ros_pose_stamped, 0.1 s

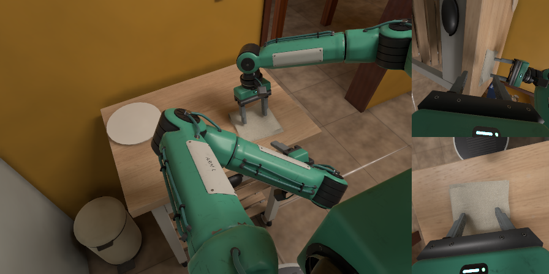R 629 -76 910, -25 -1 -97, 0 100 -1, 69. L 457 -53 919, 89 2 -45, 45 -1 89, 59. Camera 92 293 1620, 58 -20 -79, -40 -91 -6
right_pose: {position: {x: 0.6293, y: -0.0761, z: 0.9104}, orientation: {x: -0.001, y: -0.992, z: 0.005, w: 0.128}}
right_gripper: {position: 0.0687}
left_pose: {position: {x: 0.4568, y: -0.0535, z: 0.9190}, orientation: {x: 0.603, y: 0.602, z: 0.377, w: 0.363}}
left_gripper: {position: 0.0594}

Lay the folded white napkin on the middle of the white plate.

right_pose: {position: {x: 0.6289, y: -0.0749, z: 0.9039}, orientation: {x: -0.001, y: -0.992, z: 0.005, w: 0.128}}
right_gripper: {position: 0.0692}
left_pose: {position: {x: 0.4670, y: -0.0533, z: 0.8965}, orientation: {x: 0.593, y: 0.589, z: 0.396, w: 0.382}}
